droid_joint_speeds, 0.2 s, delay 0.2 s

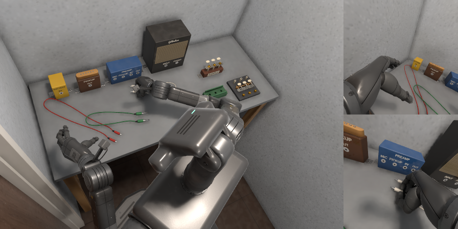R joints 5 49 -17 114 13 -67 79, 465 -358 826, 27 18 -95, 77 -63 10, 0, tips 18 36 106, 19 55 108, 7 44 68, -10 40 61, -21 40 55. L joints 5 6 -33 134 -15 -68 73, 423 14 977, 48 -63 -60, -87 -44 -23, 96, tips 15 12 123, 21 -106 124, 4 -106 125, -13 -107 122, -28 -104 102. Torso joints 310. Base. Camera 13 231 1854, 20 -50 -85, -79 -59 16

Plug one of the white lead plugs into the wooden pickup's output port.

[0.50, -0.40, 0.03, -0.10, 0.32, -0.87, 0.48, 1.00, 0.000, -0.005, 0.003, -0.001, 0.005, 0.003, 0.000, 0.000, -0.010, 0.000, 0.004, -0.006, -0.001, 0.004, -0.007, 0.00, 0.00, 0.00, 0.00, 0.00, -0.01, 0.00, 0.00, 0.000, 0.000, 0.000, 0.000, 0.000, 0.000, 0.000, 0.000, 0.000, 0.000, 0.000, 0.000, 0.000, 0.000, 0.000, -0.002, 0.000, 0.000, 0.00]
